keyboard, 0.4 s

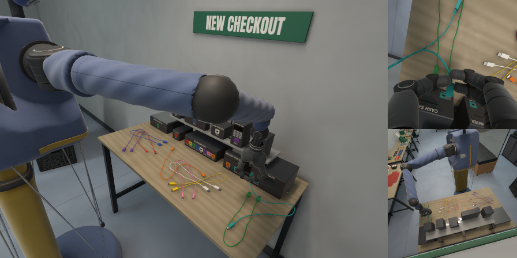R 312 651 790, 1 100 2, -89 0 46, 0, tips 0 -14 159, 15 4 160, -15 13 161. Base. Camera 787, 3 45 89, 100 -6 0

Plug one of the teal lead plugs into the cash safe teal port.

> d20 f72 w34 k1 e7 j1 x1
